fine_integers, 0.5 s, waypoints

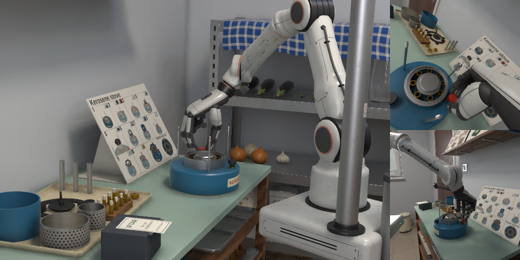R 621 -61 107, 0 -1 -100, 61 79 -1, 22, tips 21 45 176, 33 89 178, 9 88 178, -14 61 79, -31 60 72. Base. Camera -789 1433 607, 68 -70 -21, -72 -70 2
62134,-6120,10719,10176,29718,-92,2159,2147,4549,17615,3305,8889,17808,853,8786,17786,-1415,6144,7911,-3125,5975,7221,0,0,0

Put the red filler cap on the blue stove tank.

62205,-6173,9952,10181,29722,-89,699,2199,5554,17335,3208,8285,17632,843,8335,17625,-1435,6186,7872,-3071,5968,7229,11,-6,0
